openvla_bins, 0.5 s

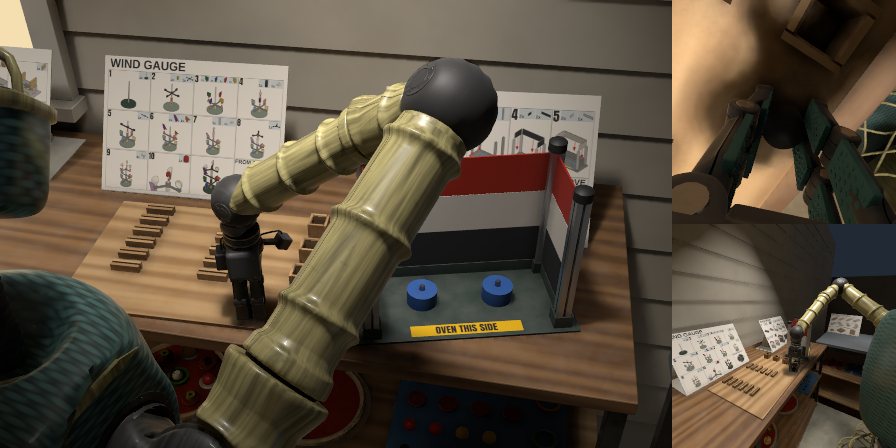R -156 144 1477, 3 79 61, 5 60 -80, 29. Base. Camera 1040, -3 -79 -61

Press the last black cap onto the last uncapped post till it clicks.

164 79 78 128 128 128 45 128 128 128
